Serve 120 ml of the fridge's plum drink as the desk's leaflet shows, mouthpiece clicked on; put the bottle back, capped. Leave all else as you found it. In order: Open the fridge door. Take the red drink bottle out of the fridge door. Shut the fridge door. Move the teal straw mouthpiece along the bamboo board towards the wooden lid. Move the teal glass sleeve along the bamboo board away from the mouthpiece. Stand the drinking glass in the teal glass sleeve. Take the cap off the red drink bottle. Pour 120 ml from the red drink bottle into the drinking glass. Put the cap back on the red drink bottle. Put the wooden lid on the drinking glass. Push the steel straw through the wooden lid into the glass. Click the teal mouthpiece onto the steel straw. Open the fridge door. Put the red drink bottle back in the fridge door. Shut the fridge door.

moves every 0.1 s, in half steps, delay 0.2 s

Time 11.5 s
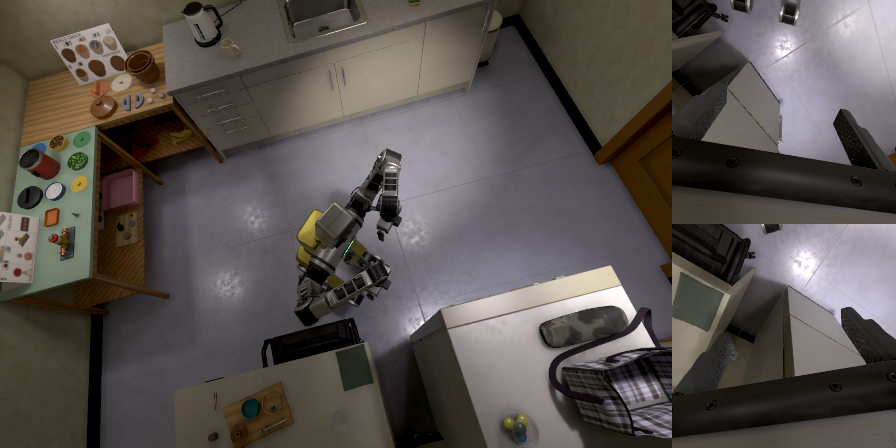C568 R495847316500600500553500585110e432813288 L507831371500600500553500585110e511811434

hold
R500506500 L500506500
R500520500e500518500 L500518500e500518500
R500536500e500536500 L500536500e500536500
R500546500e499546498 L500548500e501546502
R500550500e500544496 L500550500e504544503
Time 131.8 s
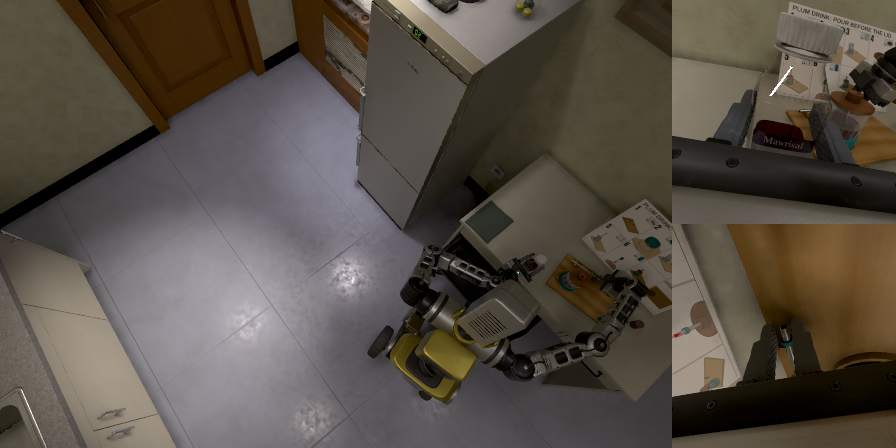C569 R790915336505593535435530430016e736867267 L714888351589497546546500411054e608912364

hold
R500494500
R500486500
R500466500500498496500
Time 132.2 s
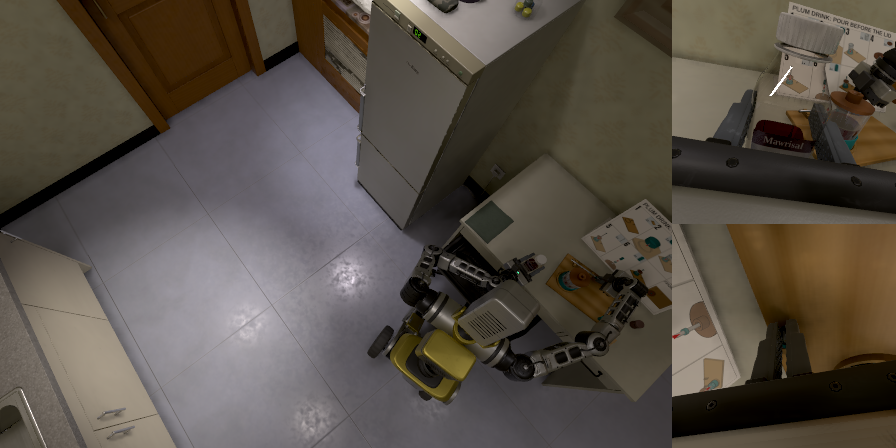C569 R790915336505593535435530430006e736867267 L714888351589497546546500411054e608912364

R500444500499494490500
R498422498499486480500
R498406498498480468500e508456461
R496398498498474460500
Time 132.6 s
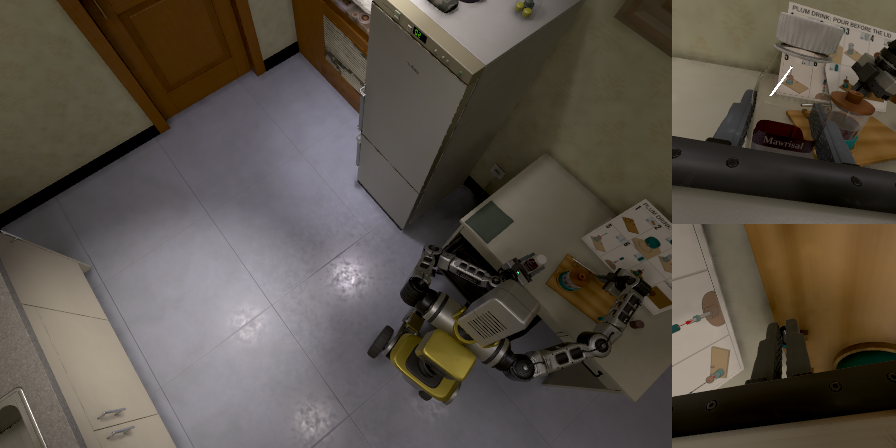C569 R790908336507593535438532428006e736864265 L714888351589497546546500411054e608912364

R494394498498472456500
R494400498495470454500
R490410501495470452500
R486428501497470452500
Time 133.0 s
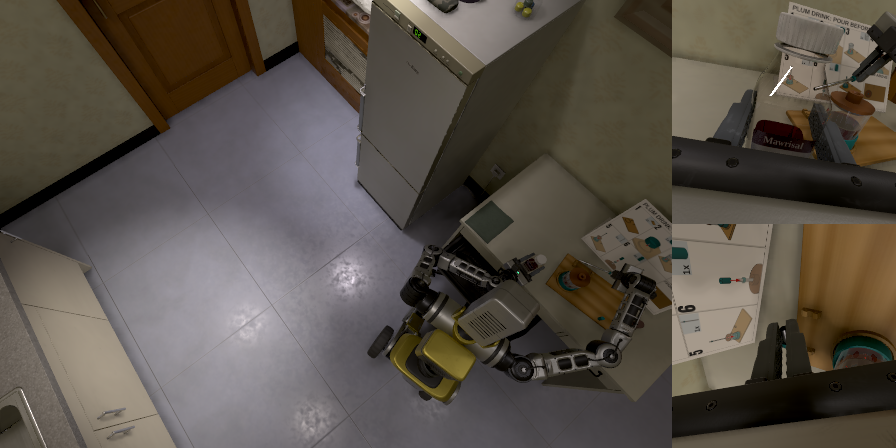C569 R790887336527589537463545419006e738855256 L714888351589497546546500411054e608912364

R482444499497468452500
R478456501497468452500
R474460501497468452500e499498454
R474460501497468452500e497498454
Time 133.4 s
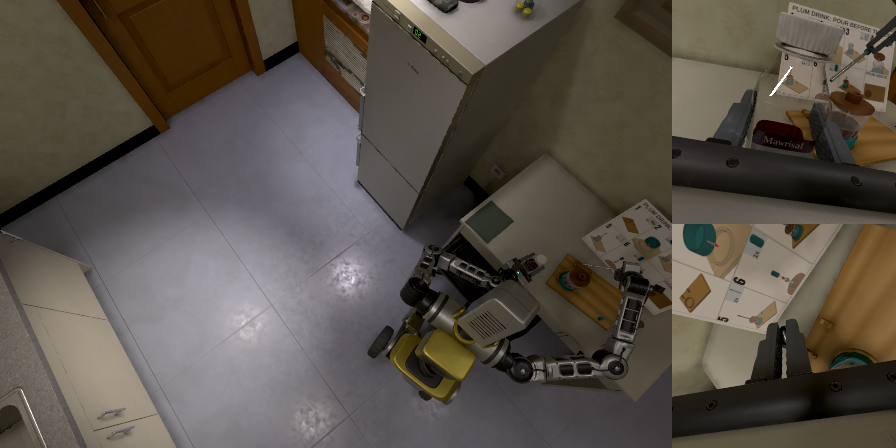C569 R786869336550574545505549413006e738852245 L714888351589497546546500411054e608912364

R474460501497470452500
R472460502497470450500
R472460502497468450500
R470462500497468452500
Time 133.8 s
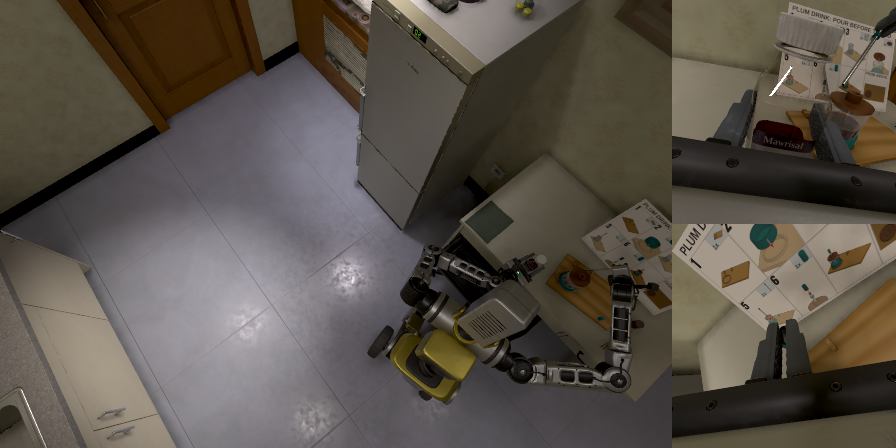C569 R780861336562554557541539418006e737853235 L714888351589497546546500411054e608912364

R468464500497470454500
R460472500498474460500
R452484499498478468500
R446496497499484474500
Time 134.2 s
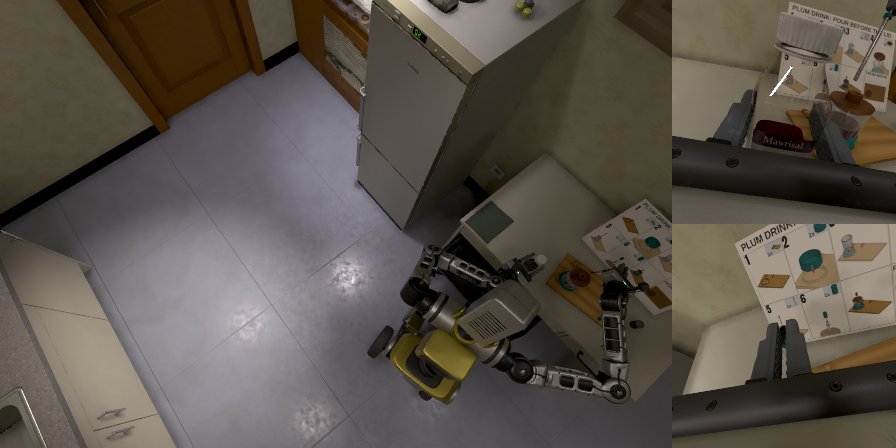C569 R773853336563533570569517430006e736855227 L714888351589497546546500411054e608912364

R442504495499488480500
R450508497499492486500
R464506498500494492500
R480506499500496496500
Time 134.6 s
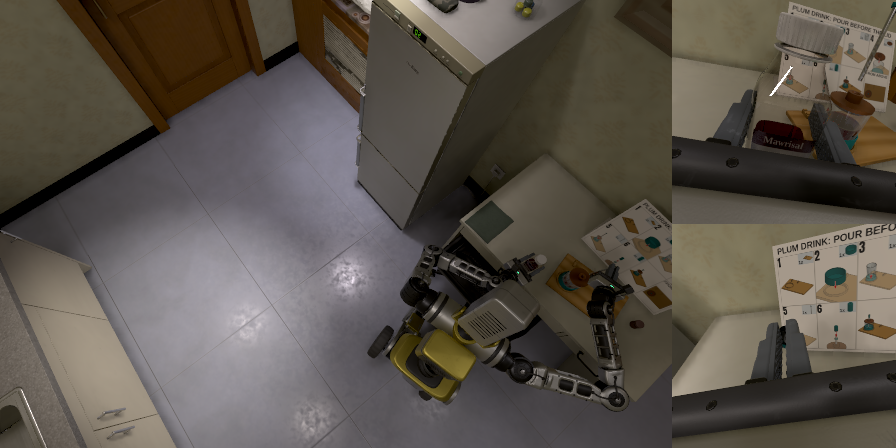C569 R761852335560522577579503438006e735857223 L714888351589497546546500411054e608912364

R492502498
hold
hold
R500502500
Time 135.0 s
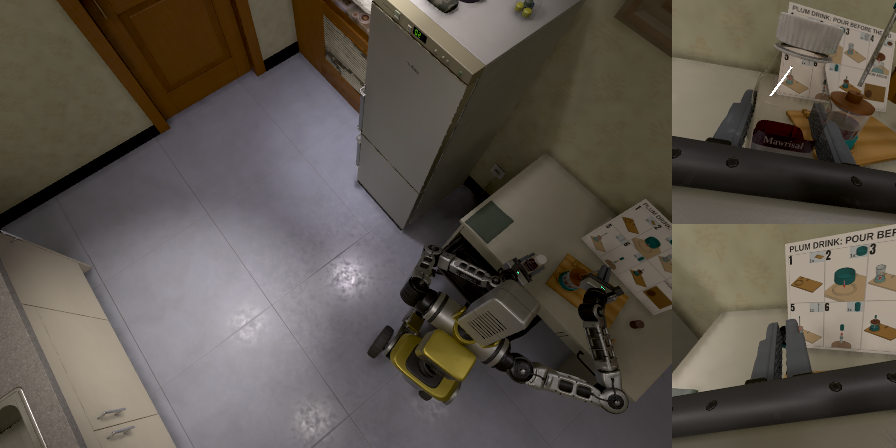C569 R758853335558520578580500440006e735858222 L714888351589497546546500411054e608912364

R500506500
R500512500
R500518500
R500522500
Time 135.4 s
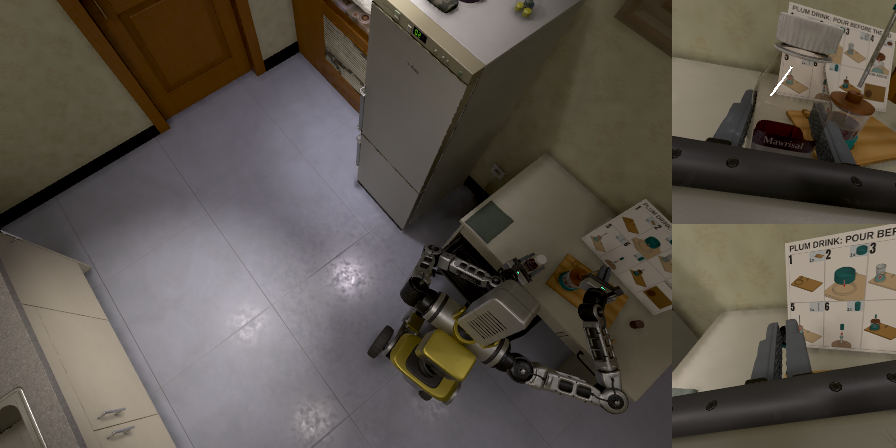C569 R758854335559521578580500440006e735858222 L714888351589497546546500411054e608912364

R500526500498500500500
R500534500
R500544500
R500556500
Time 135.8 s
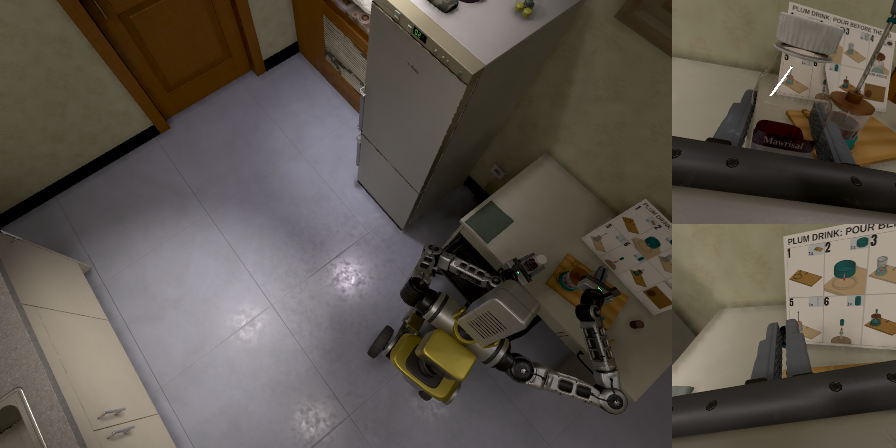C569 R758858335559521578580500440006e734859221 L714888351589497546546500411054e608912364

R500560500
R500558500
R500552500
R500540500
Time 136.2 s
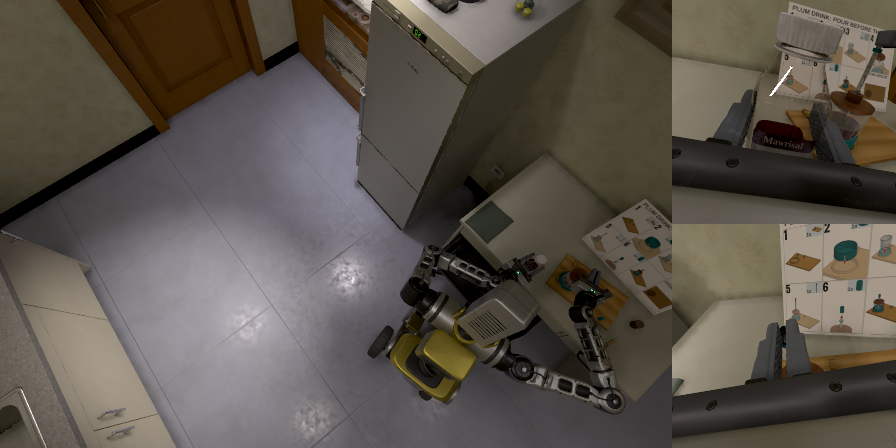C569 R758871335559521578580500440006e734863220 L714888351589497546546500411054e608912364

R498528500
R500516498
R500510500
hold
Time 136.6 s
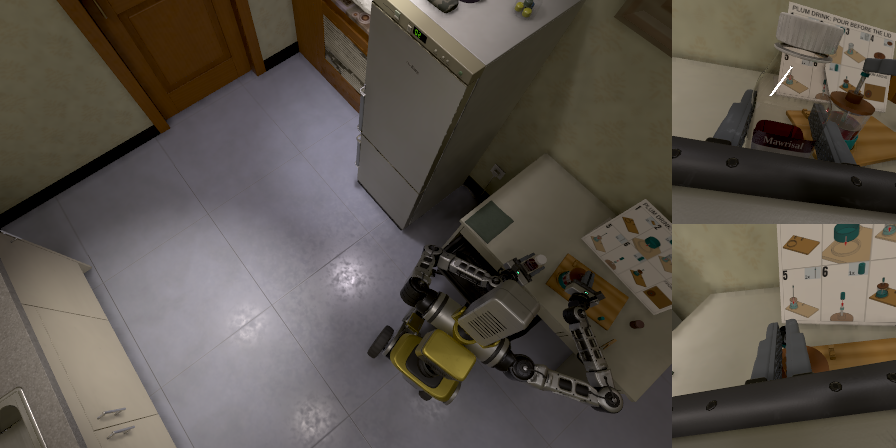C569 R758878335559521578580500440006e734865220 L714888351589497546546500411054e608912364

hold
hold
R500500500500500500527
hold
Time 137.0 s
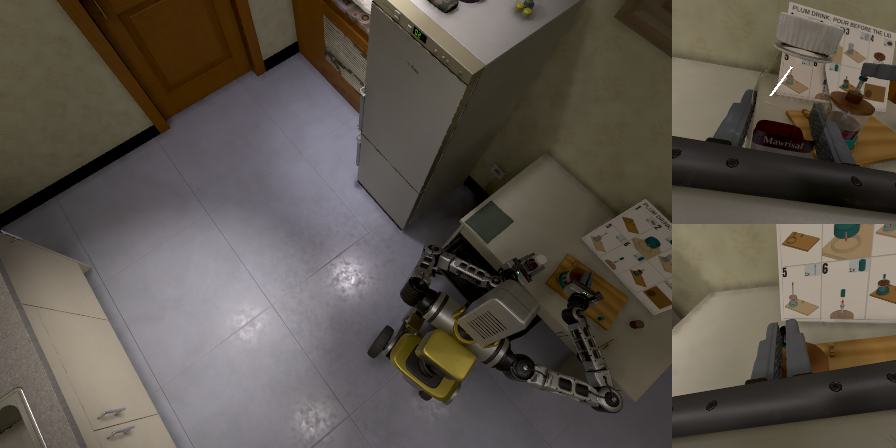C569 R758879335559521578580500440006e734865220 L714888351589497546546500411054e608912364

hold
hold
R496496494
R489490487
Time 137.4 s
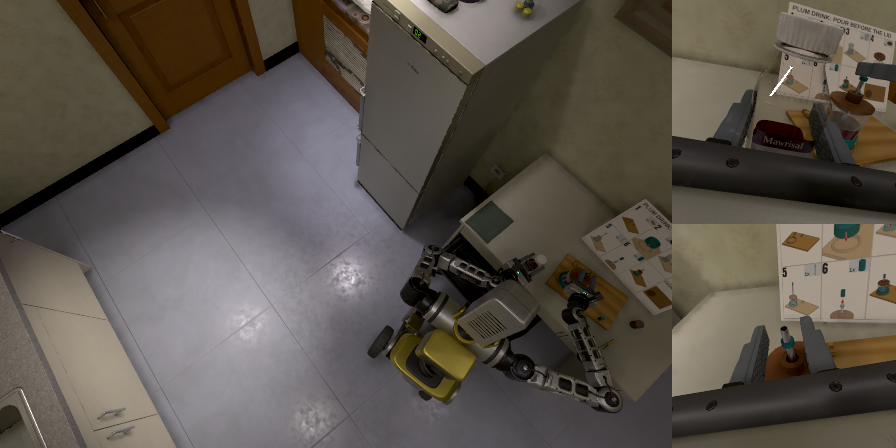C569 R758880335559521578580500440033e734865220 L714888351589497546546500411054e608912364

R486486473500502500500
R488486457496504504500
R499500440490508509500
R516522429487514515500
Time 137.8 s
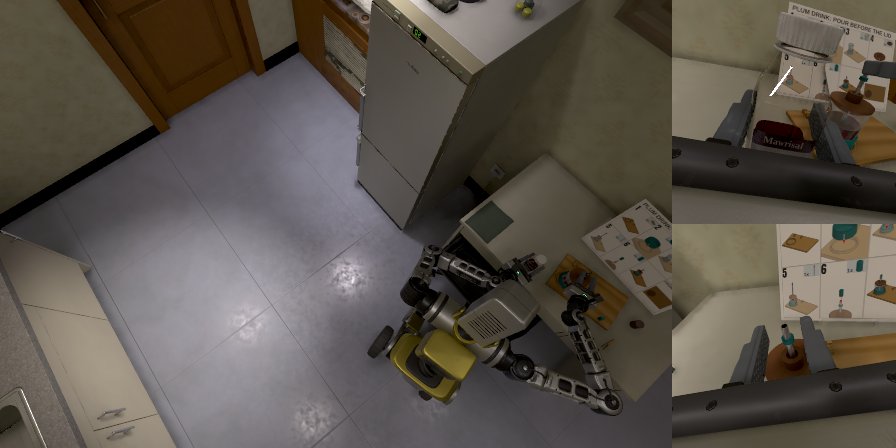C569 R756878331559522578580500439033e732864215 L714888351589497546546500411054e608912364

R534544424483518519495
R544554421479520523500
R548558419479522523500
R546560419479522523500
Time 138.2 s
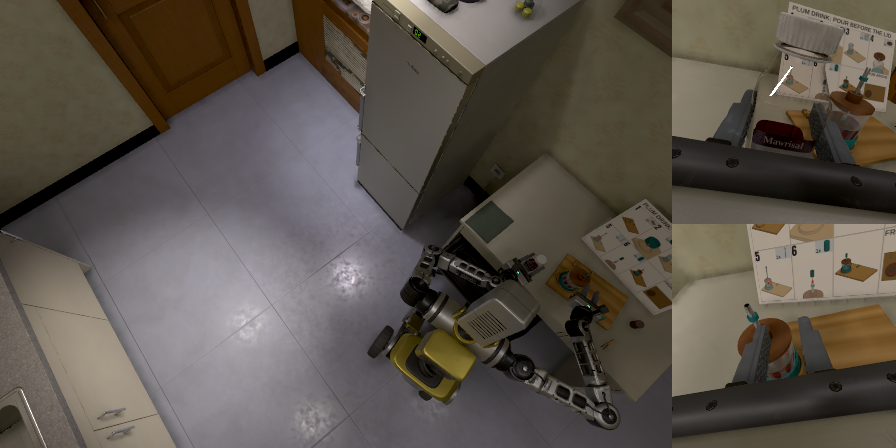C569 R759882317563534570574502432028e728865207 L714888351589497546546500411054e608912364

R544560421477522523500
R542554424479520523500
R534544436483518519500
R525532454489514513500
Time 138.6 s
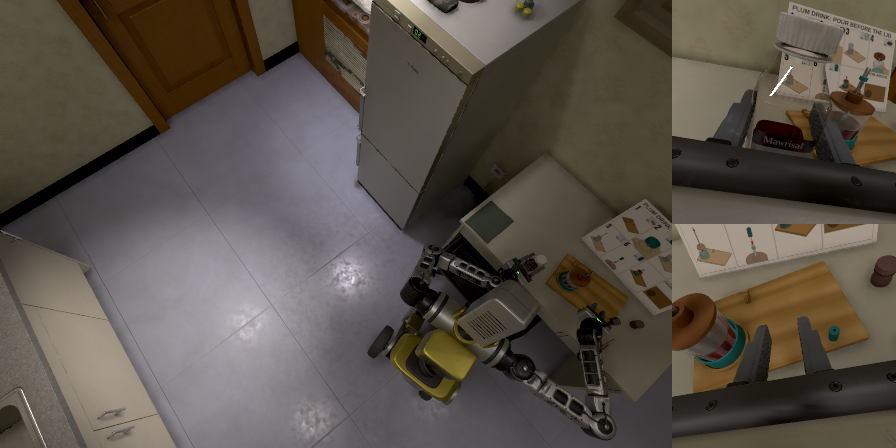C569 R769895300565555552562502421028e723865200 L714888351589497546546500411054e608912364

R515518475492508506500e498506498
R505508488e498506498
Re500502500
hold
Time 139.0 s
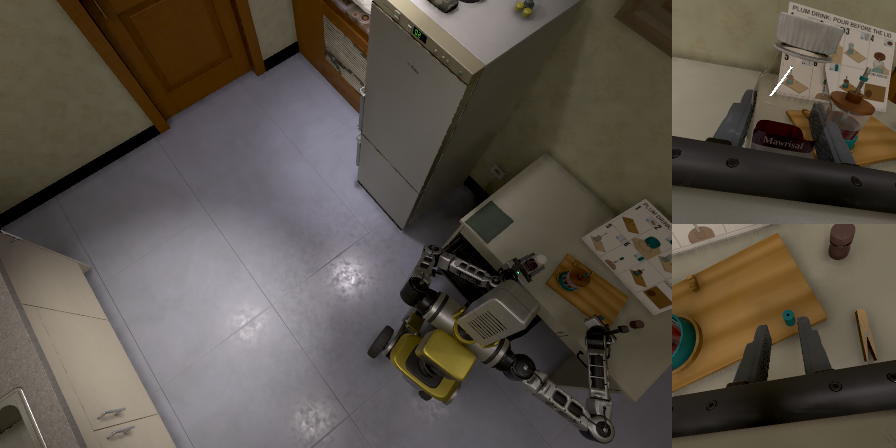C569 R775902289563567539553500415028e721866198 L714888351589497546546500411054e608912364

hold
R506510506
R515520511500500502500
R525534517
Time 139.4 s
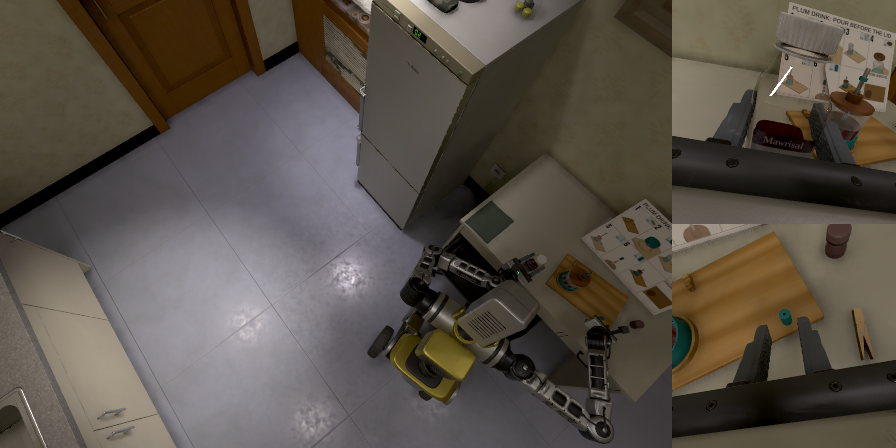C569 R775902289564566539553500415028e722865198 L714888351589497546546500411054e608912364

R531544520
R531544520
R527538517
R519526511
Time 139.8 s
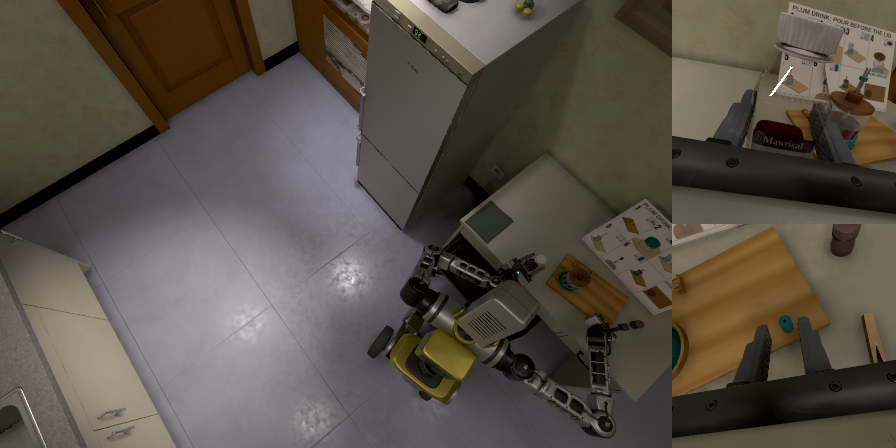C569 R781910293563567539553500415028e726866204 L714888351589497546546500411054e608912364

R510514507500498500500
R504504504
hold
hold
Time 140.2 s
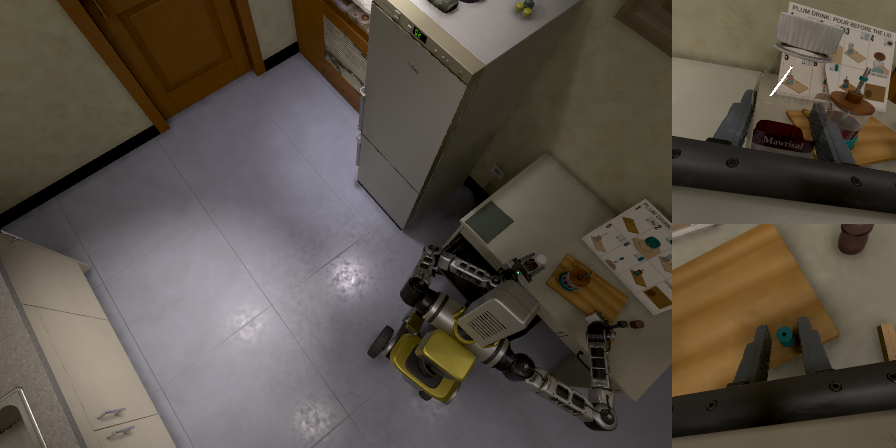C569 R784915296563567539553500415028e727867206 L714888351589497546546500411054e608912364

R500500500500500500472
hold
hold
hold
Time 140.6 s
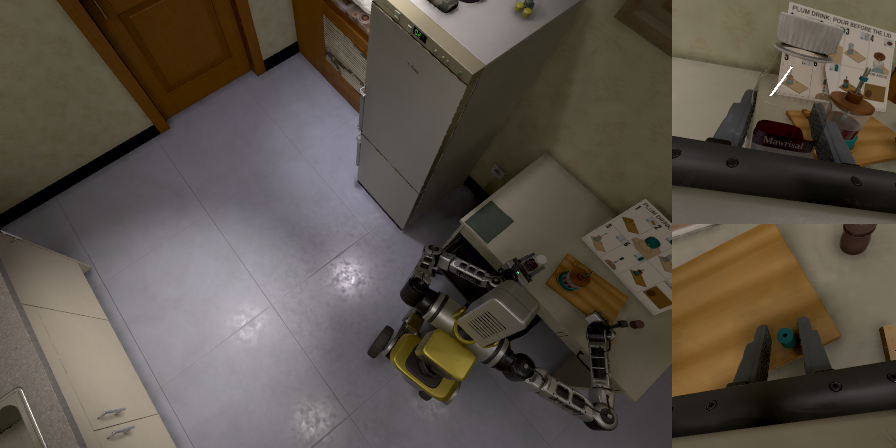C569 R784915296562567540554500416014e727867206 L714888351589497546546500411054e608912364

R500494500
R498486502
R492472508500496500500
R483458521500488500500
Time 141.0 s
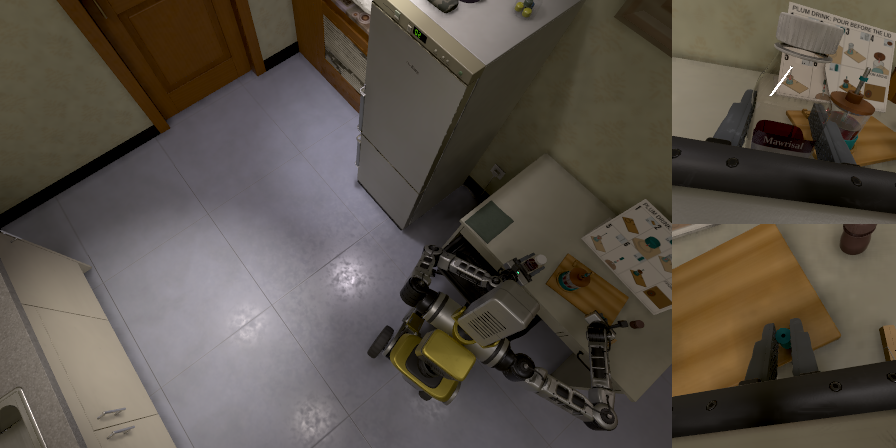C569 R784915296562567540554500416014e727867206 L714888351589497546546500411054e608912364

R472448534500482500500
R463442546500476500500
R459440550500472500500
R457440553502472500500
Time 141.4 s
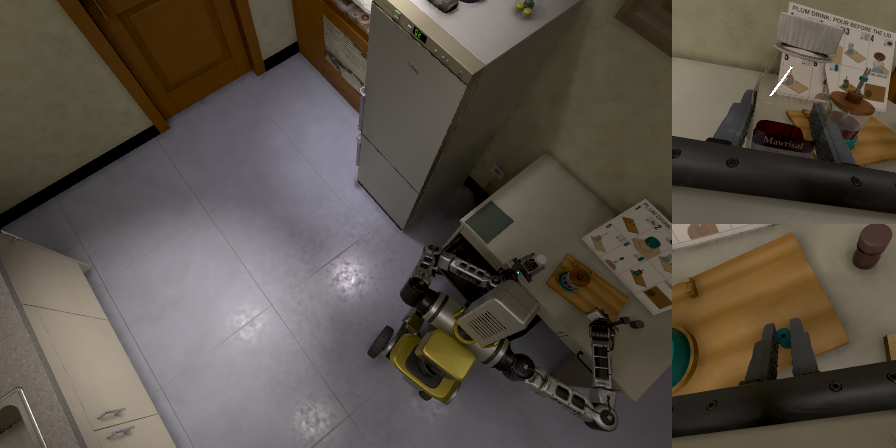C569 R781907300559567544560500420014e728866206 L714888351589497546546500411054e608912364

R457440553502472500500
R457438553500472500500
R455438553500472500500
R455440553500472500500
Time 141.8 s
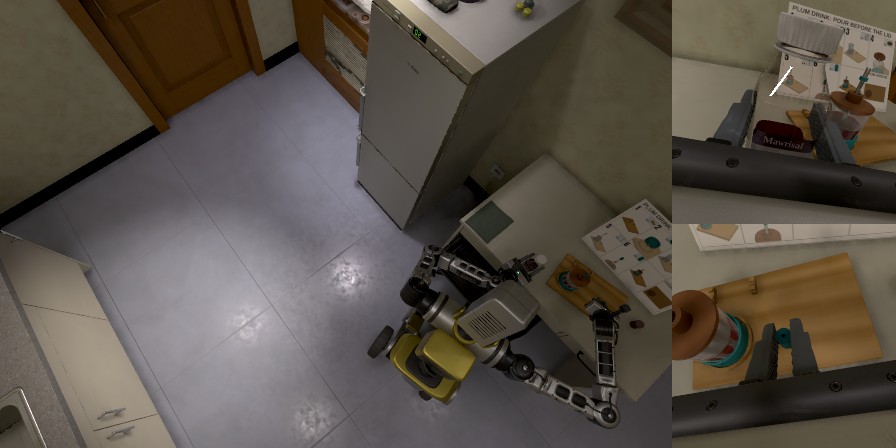C569 R770892312547567557577500436014e731864212 L714888351589497546546500411054e608912364

R457442551500472500500
R459444548500472500500e514482537
R464452540500478500500e512482533
R476466527500484500500e507484524
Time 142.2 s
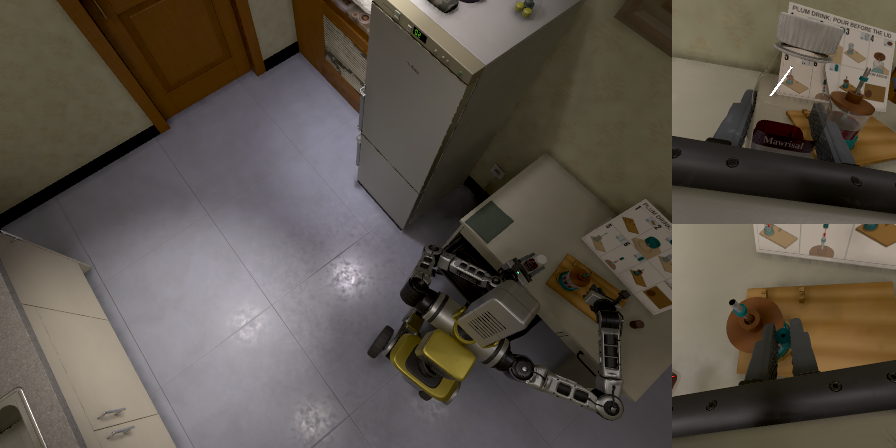C569 R762881322536567565587500451014e733863218 L714888351589497546546500411054e608912364

R487482517502490500500
hold
R498498502
hold
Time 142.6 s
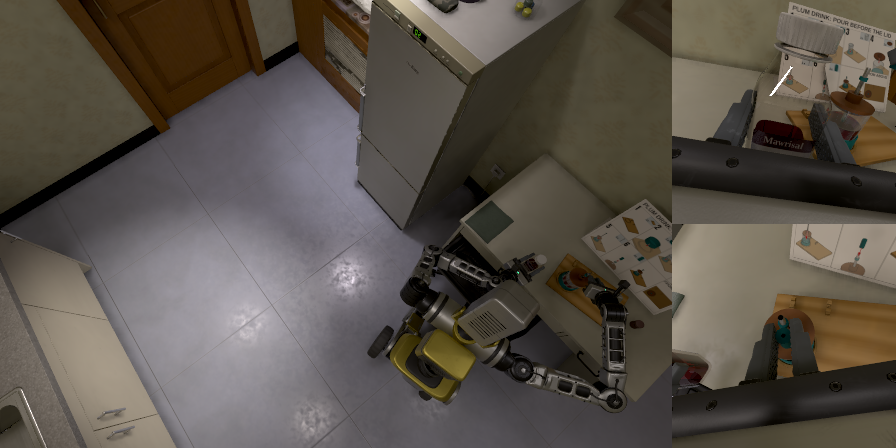C569 R756873329527567569593500463014e735860223 L714888351589497546546500411054e608912364

hold
R502502506
R505502512
R507504522
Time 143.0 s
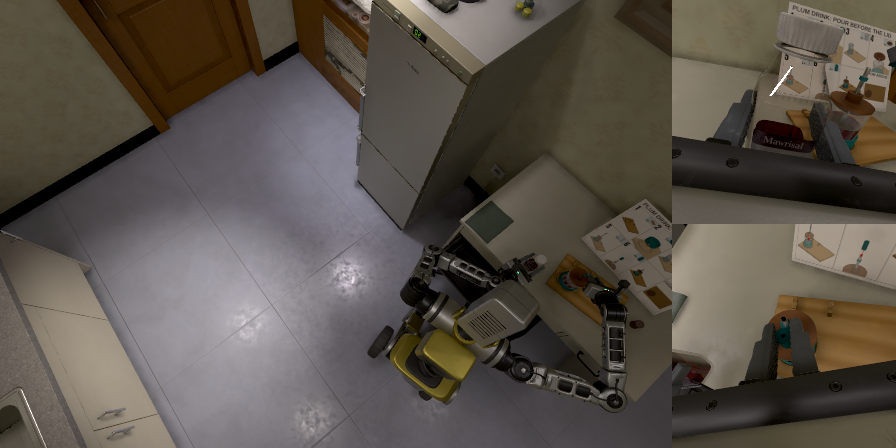C569 R756873329527567570593500463014e735859223 L714888351589497546546500411054e608912364

R510504528
R510506528
R507506522
R505508512
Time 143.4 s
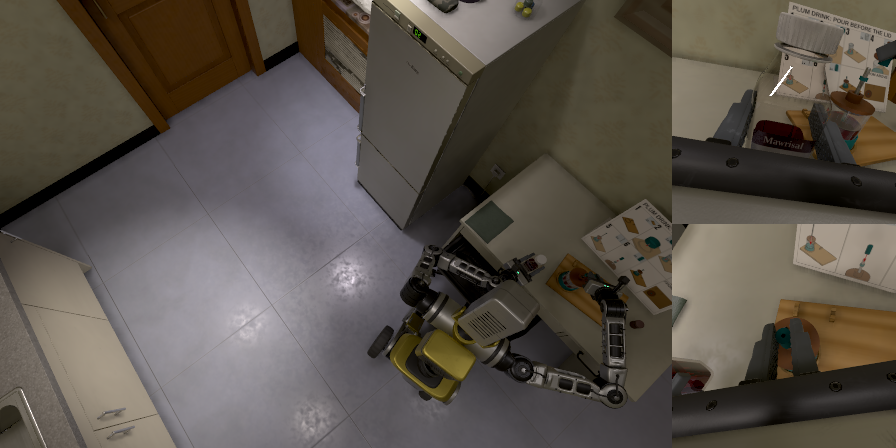C569 R757873333527567569593500463014e736859227 L714888351589497546546500411054e608912364

R502510506
R500510502
R500512500
R500514498
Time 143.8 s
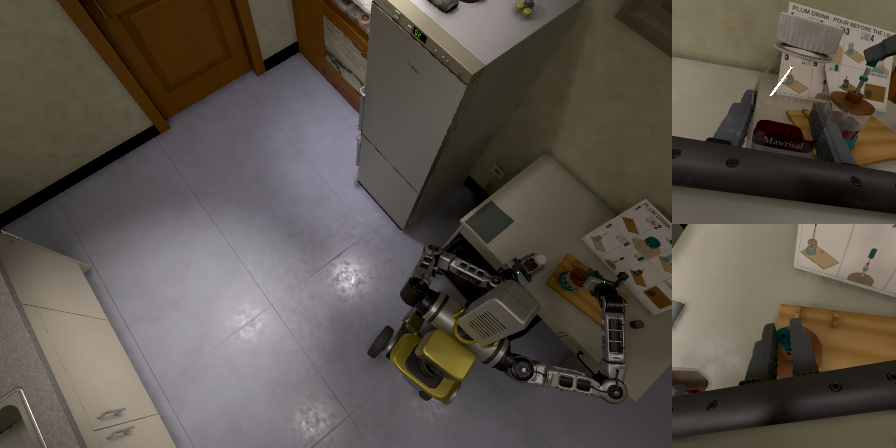C569 R758875337527567569593500463014e737860230 L714888351589497546546500411054e608912364

R500516498
R500520500
R500524500
R500524500
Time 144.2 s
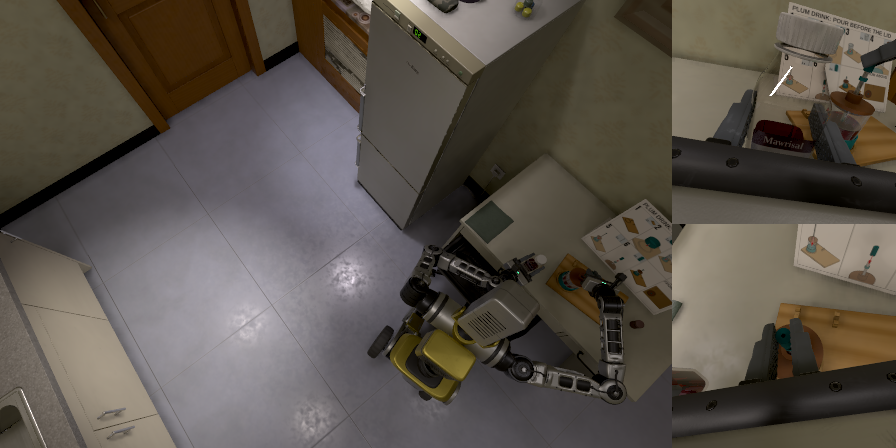C569 R758878336527566570593500463014e737861229 L714888351589497546546500411054e608912364

R500528498
R500530498
R500524498
R502524500
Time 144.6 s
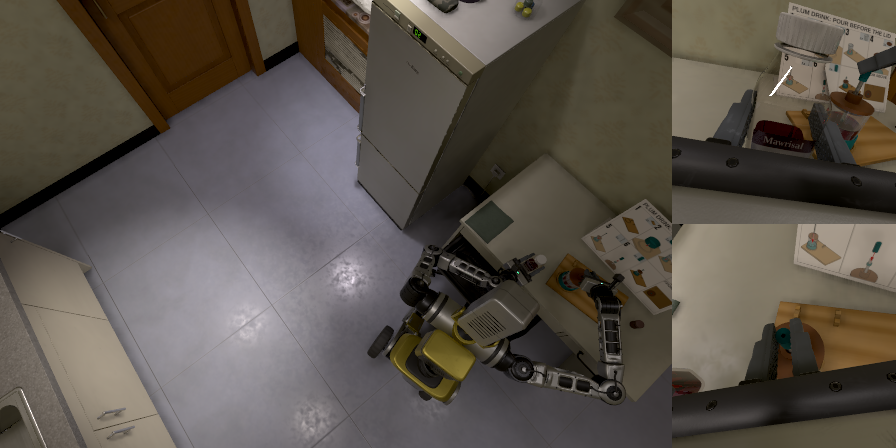C569 R758880337528565571593500463014e737861228 L714888351589497546546500411054e608912364

hold
hold
hold
R502514500 L490498509
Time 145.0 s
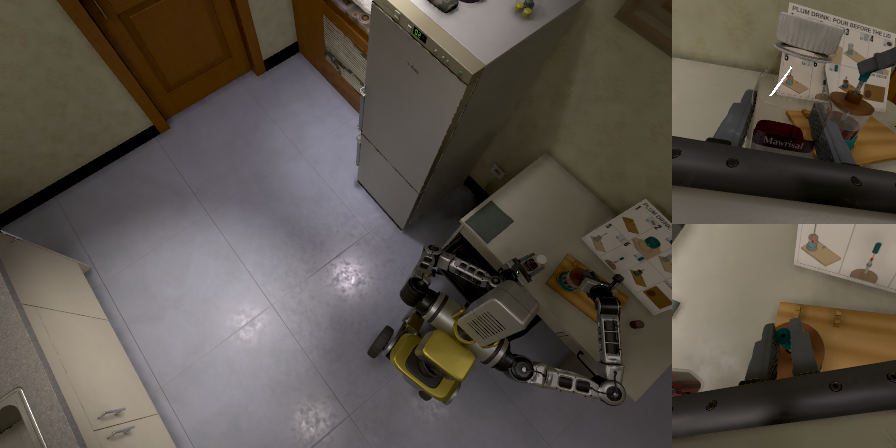C569 R758880337528565571593500463014e737861228 L714888351589497546546500411054e608912364

R502504500 L475498519500502498500
R500502500 L452498537502506498500
R500502500498500502530 L435496548502508496500
L423494556502508496500
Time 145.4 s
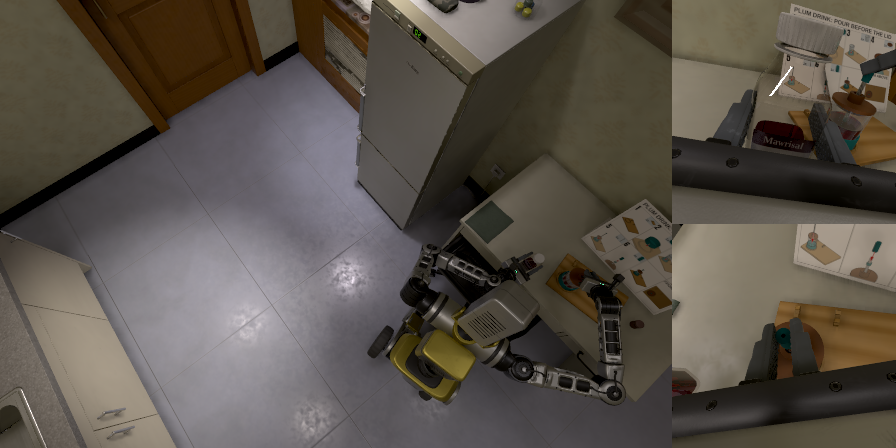C569 R758880336527566570593500463014e737861228 L711888353589497545545500411054e605912366

R500498500 L419494559502508494500
R498488494 L417492559502508494500
R493476486 L419492559504508496500
R483462479 L419494561504508496500
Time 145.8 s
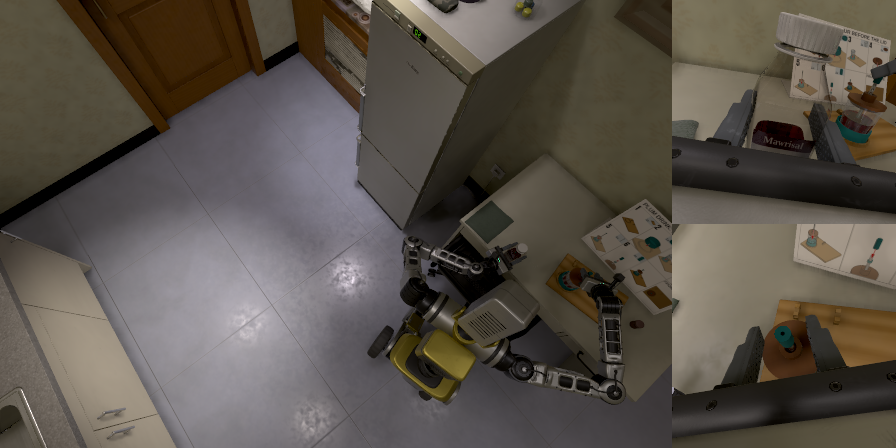C569 R758880336527567569593501463044e737861229 L695887364592494539540500408054e583909375

R469454480504498498540 L417494561502508494500
R446462499510494497540 L417494559502508494500
R427478520516492497540 L419494559502508496500
R414492539520490497526e502500506 L419494561502506498500
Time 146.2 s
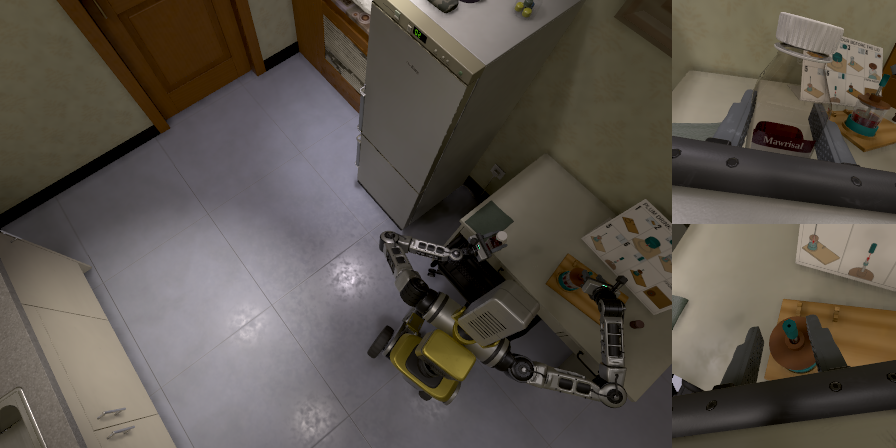C569 R755873333527566570593501464059e736860226 L677885377594489533534500406054e557901377

R407498547524490495500e505500514 L419496561500506500500
R414500545522490495500e505498522 L429498552498506504500
R426500540518490497500e507504526 L440500543498506508500
R432500536518492499500e508504528 L446498539498506508500
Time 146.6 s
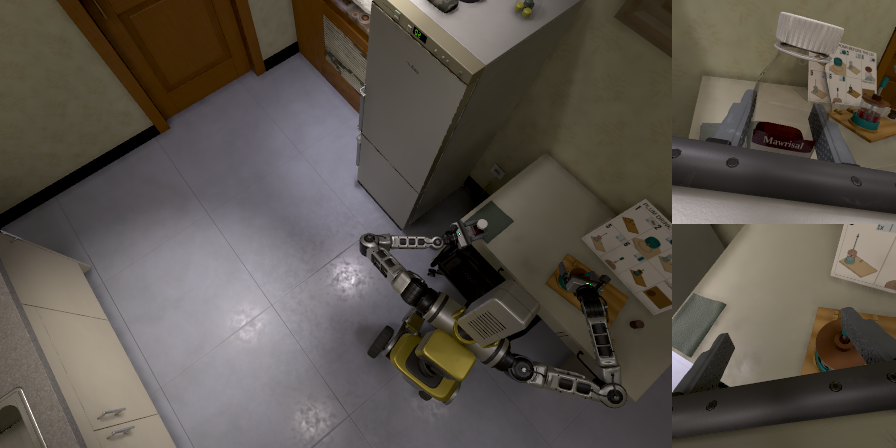C569 R734870341523552582596503471110e737860228 L657884391596488527527500404054e531891368

R428506538518492497500e508510540 L444498543496506508500
R422510540518490495500 L441498547497504510500
R420522541520490495500 L446496541498504508500
R416536541522490497500 L460494528500504506500
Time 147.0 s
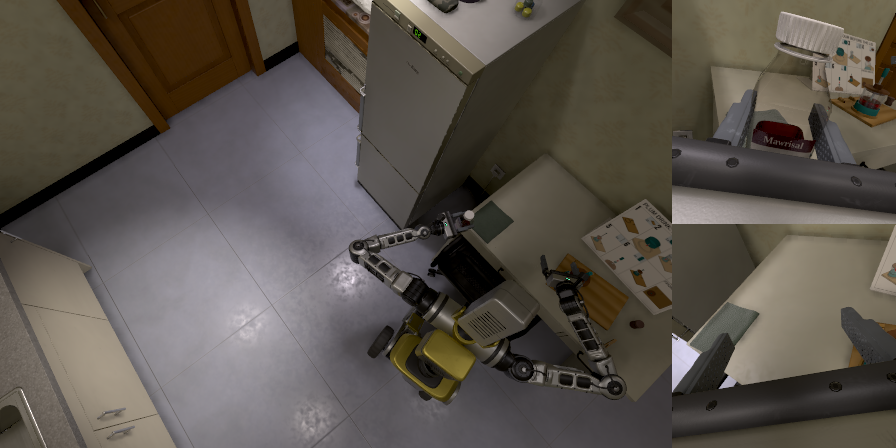C569 R719870349519541589597504478110e738862237 L645885400597496522522500403054e523891360

R414546543522490497500 L475496517
R414548543522490495500 L490496509500500500500
R414550541522490495500
R412550541522490497500
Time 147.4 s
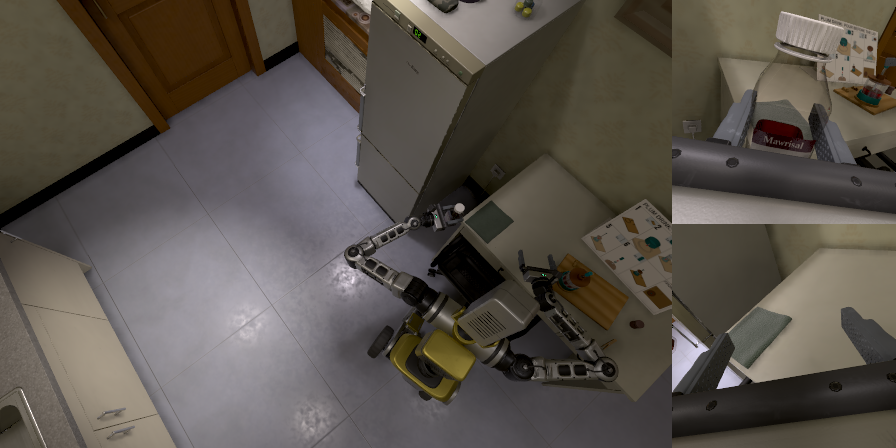C569 R700878358513526596599504486110e738873252 L637884405598501520520500402054e522892357

R416548541522490497500
R420546537520490495500
R436538530516492495500
R455526521512496497500
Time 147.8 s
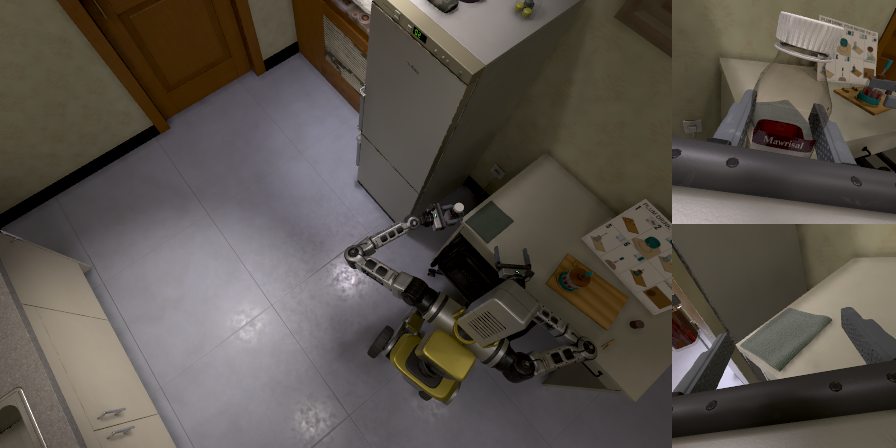C569 R684888366507512599600503493110e734886263 L637884405598500520520500402054e522892357

R475514511508498498500
hold
hold
hold
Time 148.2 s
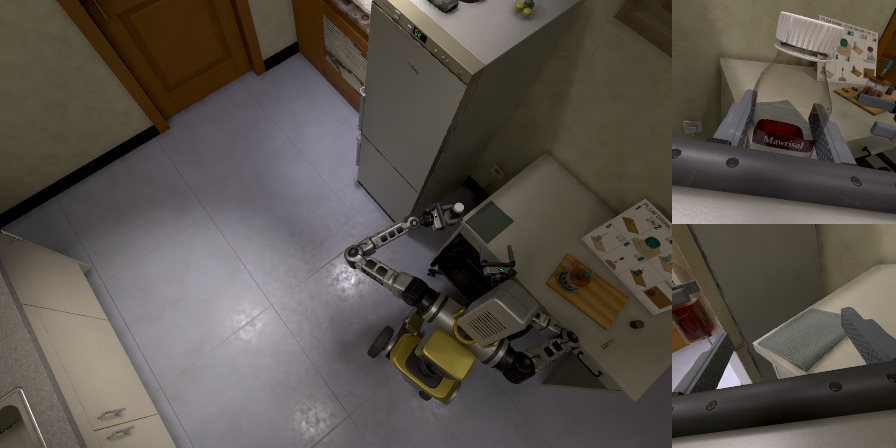C569 R673894371503503600600501497110e728896271 L637884405598500520520500402054e522892357

R500500500
B500500501
B496500507
L500500500 B489500519
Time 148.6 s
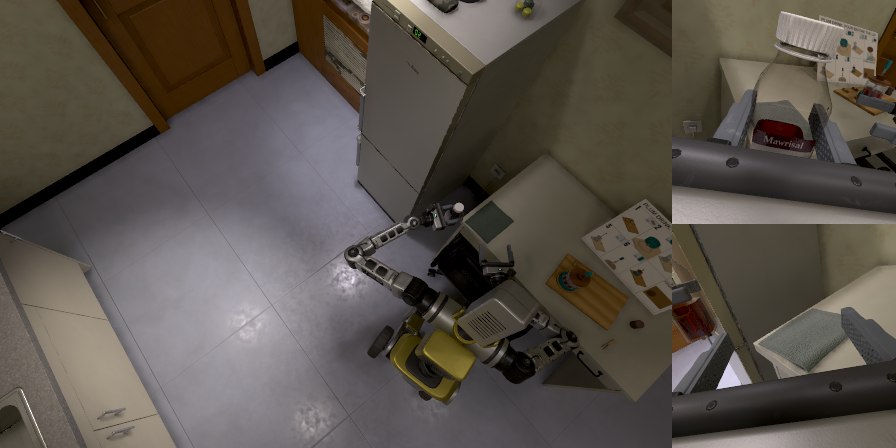C569 R673894371503502600600501497110e728896271 L637884405598500520520500402054e521892357

B482499532
L496498500 B475499544
R498500500 B469499554
B464498562
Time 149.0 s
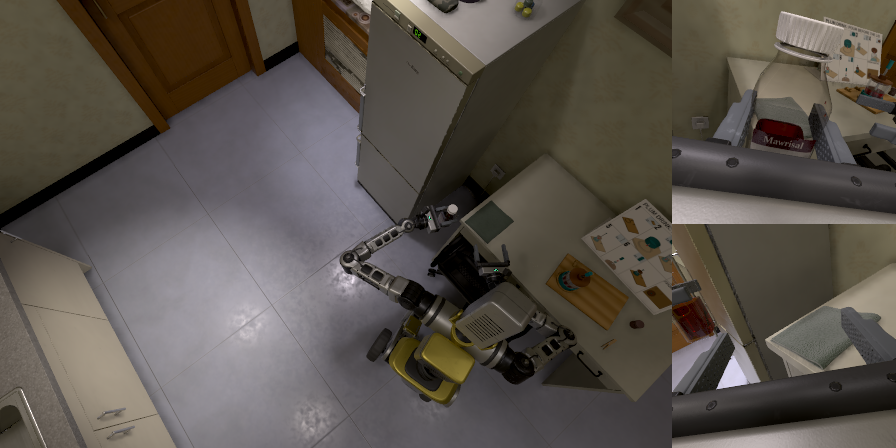C569 R665894370498502600600501502110e725896273 L628884403597500525525500403054e515892349

B461497569
L500498498500498500500 B458497574
R498500500500498500500 B457497576
B457497576
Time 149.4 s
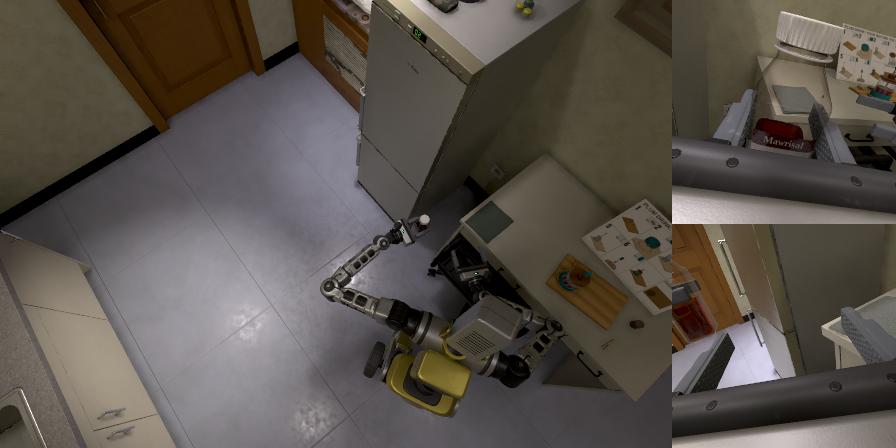C569 R634894365477502597597501523110e711896283 L590884388589500545545500411054e489892306

B458497575
L500500500 B460497571
B464498564
R502500500 B468498556
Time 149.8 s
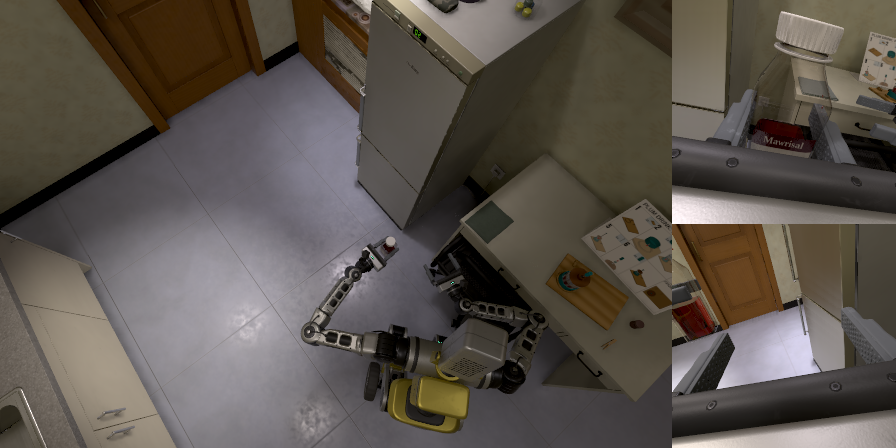C569 R605894353457502590590501543110e699896288 L558884367578500563563500422054e476891272

R502500500 L502500502 B474499547
B480499536
R502500502 L502500502 B487500523
B494500511
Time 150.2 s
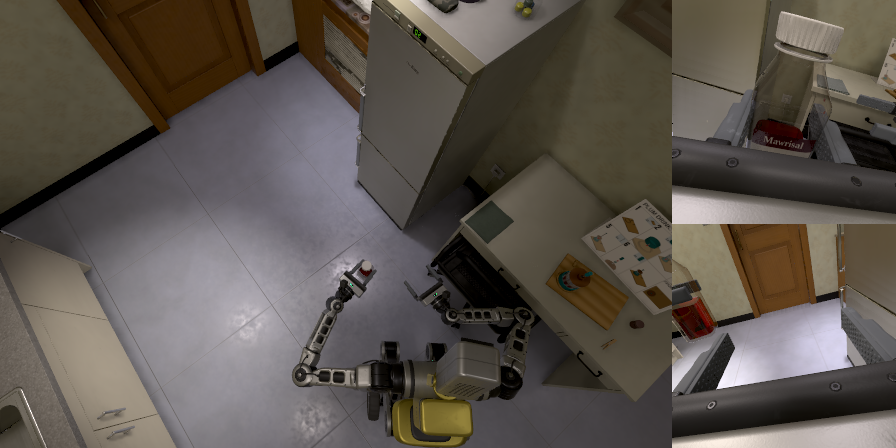C569 R582894337441502581581501559110e686896291 L533884342565500576576500435054e470892232

R502500502498502500500 L504500502500502500500 B501500504
B508500506
R500500500500500500500 L500498502 B514500513
B520501520
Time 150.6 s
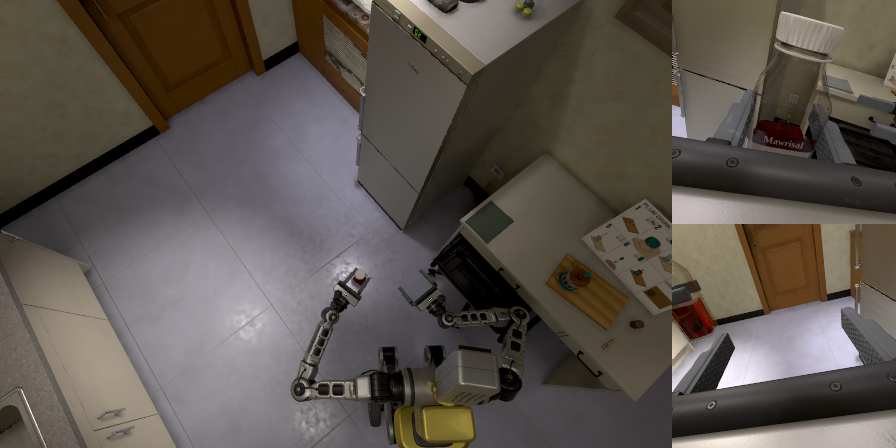C569 R578894335439503579579501561110e684896294 L529884339563500578578500437054e470892229

L498500500 B526501526
B532501532
B537501537
B542502542
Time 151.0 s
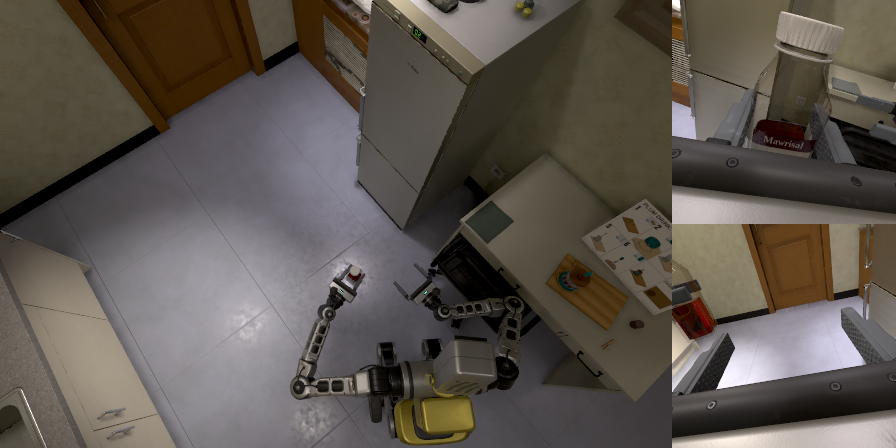C569 R572894342435503576576501565110e680896305 L522884343559500581581500441054e469892230

B547502547
B552502552
R498500500 B557503556
L498498500 B561503559
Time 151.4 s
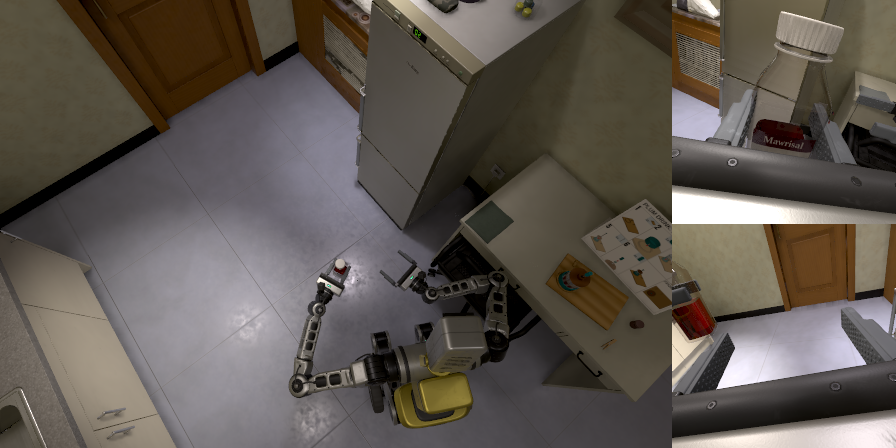C569 R553894358424503565566501576110e662896341 L503884352546500589589500454054e467892232

L498500500 B564504562
B566504566
B568505568
B570505570
